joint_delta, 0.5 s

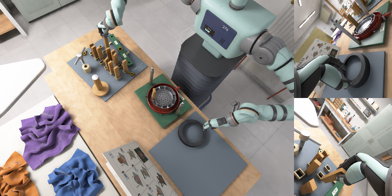R joints 100 79 -103 100 107 -108 157, 503 -422 169, 0 0 -100, 17 -99 0, 7, tips 12 28 105, 21 46 106, 6 49 105. L joints -2 82 -5 130 72 -51 27, 401 324 92, 18 6 -98, -84 53 -12, 26, tips 12 -20 105, 20 -59 105, 5 -58 105. Torso joints 276. Base. Camera 800 266 952, -28 -28 -92, -77 64 4

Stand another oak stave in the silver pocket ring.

R559494512725514458570493t502514495i498493498m499495498 L503499498498501499499501t500500500i500500500m500500500 B500500500
